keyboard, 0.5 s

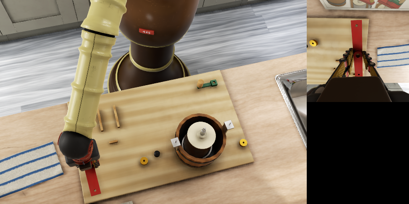R -171 1133 292, -3 100 8, -95 0 -30, 31. Base. Camera 2141, 3 91 41, 100 -4 0

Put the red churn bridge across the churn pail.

> d74 r87 w14 q23 l1 x31
